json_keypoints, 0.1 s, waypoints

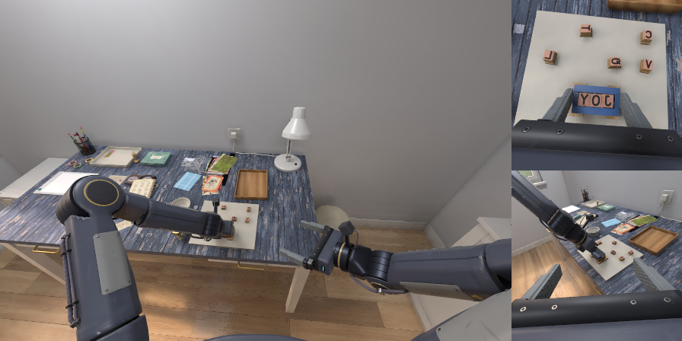R 378 -111 270, 56 76 -33, 79 -61 -6, 110. L 552 143 58, 52 -4 -85, -8 -100 0, 70. Camera 58 0 795, 76 1 -65, 1 -100 0
{"right": {"points": [310.4, -202.1, 309.7, 326.4, -71.5, 273.5, 429.0, -151.0, 265.6]}, "left": {"points": [488.7, 148.0, 160.2, 547.9, 97.9, 58.1, 555.3, 188.0, 58.2]}}

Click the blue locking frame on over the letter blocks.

{"right": {"points": [310.5, -202.4, 309.6, 326.5, -71.8, 273.4, 429.1, -151.2, 265.6]}, "left": {"points": [489.0, 148.2, 158.5, 548.6, 102.8, 56.4, 555.3, 183.5, 56.6]}}
